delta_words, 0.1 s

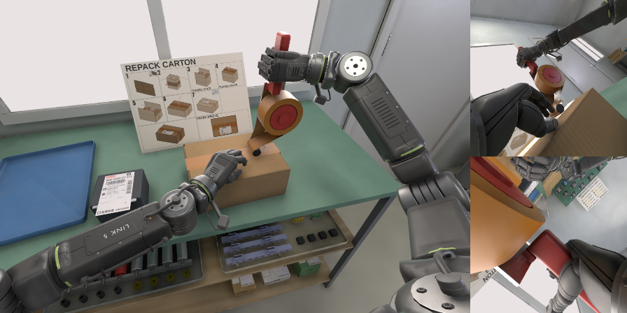R 59 192 557, -59 -1 81, -81 -2 -59, 13, tips -14 -1 99, 18 25 67, 4 25 66, -7 22 65, -16 25 66. L 13 404 417, 45 61 65, -35 79 -50, 11, tips 13 -29 103, 18 -52 105, 3 -53 105, -11 -53 102, -23 -55 92. Base. Head -26 41. Camera 1346, 0 66 75, 100 0 0

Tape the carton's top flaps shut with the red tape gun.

R left 31 down 5 near 6 tipaway 1 tipright 2 close 1t500501500i500500498m500501496r500500494l503499493 L left 2 down 9 away 4 tipaway 0 open 35t493535500i500500500m500500500r500500500l501500500 B500500500
